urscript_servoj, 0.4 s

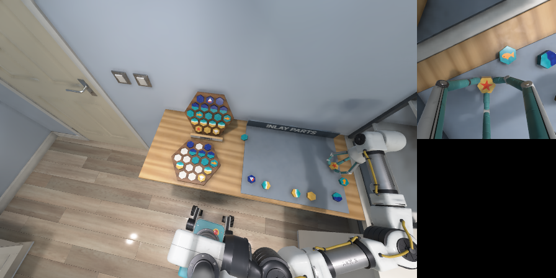R joints 107 69 -93 79 92 -97 -120, 585 -588 38, -1 0 -100, -66 76 0, 35, tips 0 -24 199, 20 12 199, -21 13 199. Torso joints 272. Base. Camera 132 5 879, 46 13 -88, 26 -97 -1
servoj([1.8589, 1.1986, -1.6289, 1.3827, 1.6070, -1.6990, -2.1019])
rq_move(204)
set_thumb([0.000, -0.024, 0.199])
set_index([0.020, 0.012, 0.199])
set_middle([-0.021, 0.013, 0.199])
set_torso([0.272])
set_base([0.000, 0.000, 0.0000])

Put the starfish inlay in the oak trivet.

servoj([1.9404, 1.2481, -1.6086, 1.7009, 1.6759, -1.7736, -1.6464])
rq_move(225)
set_thumb([0.000, -0.013, 0.196])
set_index([0.006, 0.003, 0.195])
set_middle([-0.008, 0.005, 0.195])
